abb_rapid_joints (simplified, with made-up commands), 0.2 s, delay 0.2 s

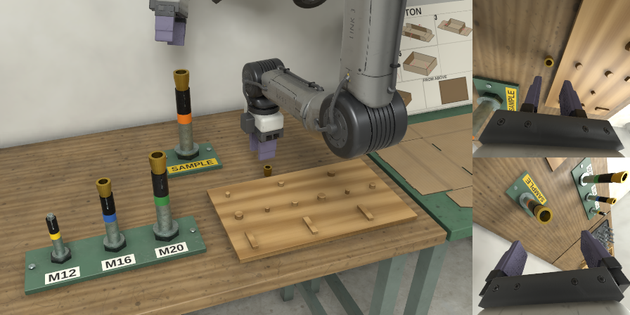R joints 31 10 -41 91 49 -94 31, 480 -1 301, -8 41 -91, -25 87 41, 94. L joints -7 5 -43 94 -2 -85 89, 249 27 82, 0 0 -100, -72 69 0, 33. Torso joints 652. Base. Camera -68 915 672, 33 -77 -55, -92 -39 -1
T_ROB_R: MoveAbsJ [30.9,9.6,-40.7,91.2,48.6,-94.3,31.3], v10, fine, tool0;
T_ROB_R: g_MoveTo 94.0;
T_ROB_L: MoveAbsJ [-7.5,5.1,-42.6,93.8,-1.5,-84.8,89.3], v10, fine, tool0;
T_ROB_L: g_MoveTo 33.4;
Set_torso [652.4];
Set_base [0.0,0.0,0.0];

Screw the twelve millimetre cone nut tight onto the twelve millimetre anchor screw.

T_ROB_L: MoveAbsJ [-7.3,2.2,-43.5,87.1,-3.6,-80.3,90.8], v150, fine, tool0;
